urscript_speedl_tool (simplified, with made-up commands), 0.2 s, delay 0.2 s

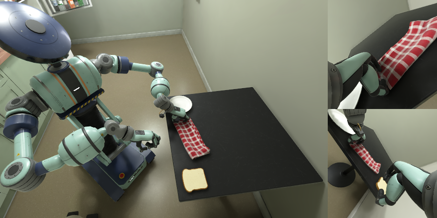R -93 674 352, 24 93 -29, 93 -14 34, 18, tips 17 24 107, 17 70 108, 6 44 75, -10 40 66. L 68 827 614, 8 100 -2, -100 8 -1, 15, tips 17 -26 106, 17 -68 108, 6 -43 74, -10 -40 66. Camera 826, -4 75 66, 100 5 0

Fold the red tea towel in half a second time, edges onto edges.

right: speedl(in_tool([0.000, 0.000, 0.000, 0.00, 0.00, 0.00]), a=5)
right: rq_move(207)
right: set_thumb([0.000, 0.000, 0.000])
right: set_index([0.000, 0.000, 0.000])
right: set_middle([0.000, 0.000, 0.000])
right: set_ring([0.000, 0.000, 0.000])
left: speedl(in_tool([0.000, -0.006, 0.004, -0.05, -0.04, -0.11]), a=5)
left: rq_move(199)
left: set_thumb([-0.005, 0.016, 0.004])
left: set_index([-0.001, -0.011, 0.001])
left: set_middle([0.000, 0.000, 0.000])
left: set_ring([0.000, 0.000, 0.000])
